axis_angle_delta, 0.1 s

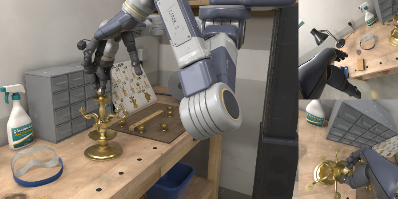R 530 31 260, -13 12 -99, 75 -64 -17, 21, tips 15 28 124, 24 63 125, 6 64 125, -10 43 56, -22 42 51. L 321 374 413, 0 0 -100, -100 0 0, 96, tips 15 12 123, 21 -106 124, 4 -106 125, -13 -107 122, -28 -104 102. Base. Camera 47 1016 536, 27 -92 -28, -96 -28 0

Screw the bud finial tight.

right position: 0.0 -0.1 0.0; rotation: -0.01 0.02 -1.00 26.5; gripper: 0.6; thumb: 0.2 1.6 -0.5; index: -0.2 -0.8 -0.3; middle: 0.0 -0.8 -0.3; ring: 0.0 0.0 0.0; little: 0.0 0.0 0.0
left position: 0.0 0.0 0.0; rotation: 0.76 -0.65 0.00 0.1
base: 0.0 0.0 0.0
